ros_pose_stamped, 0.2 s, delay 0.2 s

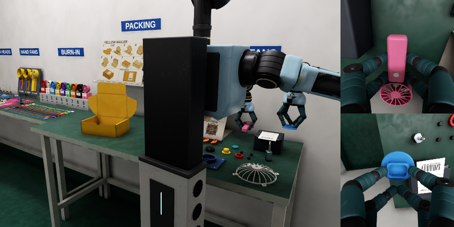R 393 -248 168, 0 0 -100, 0 100 0, 31, tips 19 -22 131, 19 24 131, -19 6 130, -19 -6 130. L 511 -9 78, 2 -9 -100, -21 97 -9, 22, tips 19 19 131, 19 -20 131, -19 -21 131, -19 18 131. Base. Camera -709 -475 455, 76 61 -24, 63 -78 0
right_pose: {position: {x: 0.3933, y: -0.2482, z: 0.1676}, orientation: {x: 0.002, y: -1.000, z: -0.001, w: 0.000}}
right_gripper: {position: 0.0305}
right_thumb: {thumb_x: 0.0185, thumb_y: -0.0223, thumb_z: 0.1309}
right_index: {index_x: 0.0186, index_y: 0.0245, index_z: 0.1308}
right_middle: {middle_x: -0.0186, middle_y: 0.0059, middle_z: 0.1301}
right_ring: {ring_x: -0.0186, ring_y: -0.0063, ring_z: 0.1302}
left_pose: {position: {x: 0.5114, y: -0.0089, z: 0.0784}, orientation: {x: -0.105, y: 0.994, z: -0.044, w: 0.004}}
left_gripper: {position: 0.0224}
left_thumb: {thumb_x: 0.0185, thumb_y: 0.0187, thumb_z: 0.1309}
left_index: {index_x: 0.0186, index_y: -0.0199, index_z: 0.1313}
left_middle: {middle_x: -0.0186, middle_y: -0.0205, middle_z: 0.1310}
left_ring: {ring_x: -0.0186, ring_y: 0.0183, ring_z: 0.1309}
base: {forward: 0.0000, left: 0.0000, turn_left: 0.000}

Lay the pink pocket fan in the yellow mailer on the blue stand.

right_pose: {position: {x: 0.3932, y: -0.2484, z: 0.1676}, orientation: {x: 0.002, y: -1.000, z: -0.001, w: 0.000}}
right_gripper: {position: 0.0158}
right_thumb: {thumb_x: 0.0185, thumb_y: -0.0176, thumb_z: 0.1298}
right_index: {index_x: 0.0186, index_y: 0.0153, index_z: 0.1283}
right_middle: {middle_x: -0.0186, middle_y: 0.0000, middle_z: 0.1273}
right_ring: {ring_x: -0.0186, ring_y: -0.0004, ring_z: 0.1274}
left_pose: {position: {x: 0.4595, y: 0.0332, z: 0.1431}, orientation: {x: -0.077, y: 0.997, z: -0.031, w: 0.003}}
left_gripper: {position: 0.0075}
left_thumb: {thumb_x: 0.0185, thumb_y: 0.0065, thumb_z: 0.1266}
left_index: {index_x: 0.0186, index_y: -0.0006, index_z: 0.1237}
left_middle: {middle_x: -0.0186, middle_y: -0.0023, middle_z: 0.1244}
left_ring: {ring_x: -0.0186, ring_y: 0.0012, ring_z: 0.1239}
base: {forward: -0.0001, left: 0.0002, turn_left: 0.000}
